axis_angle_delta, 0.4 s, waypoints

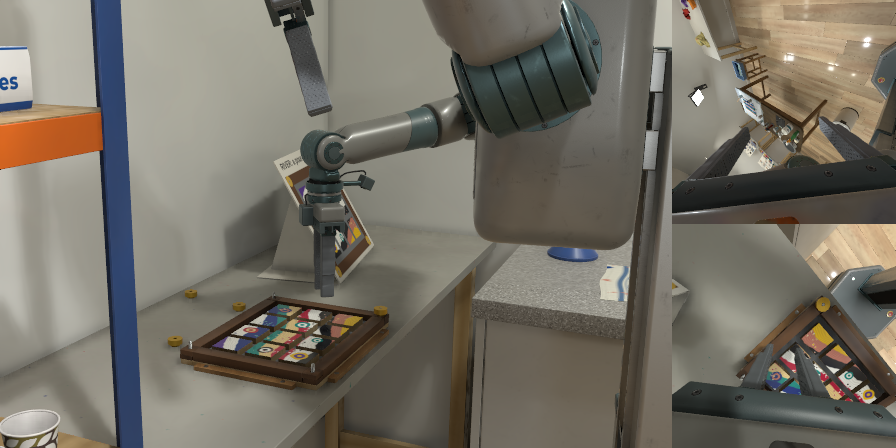R 451 -423 68, 0 1 -100, -49 87 1, 40. L 273 261 519, -41 65 -64, -1 -70 -71, 128. Base. Camera 35 999 539, 26 -94 -23, -96 -27 1

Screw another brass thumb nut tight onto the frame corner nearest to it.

right position: 7.5 -0.4 0.0; rotation: -0.01 -0.01 1.00 57.5
left position: 0.0 0.0 0.0; rotation: -0.81 0.41 0.43 0.1
base: 0.0 0.0 0.0
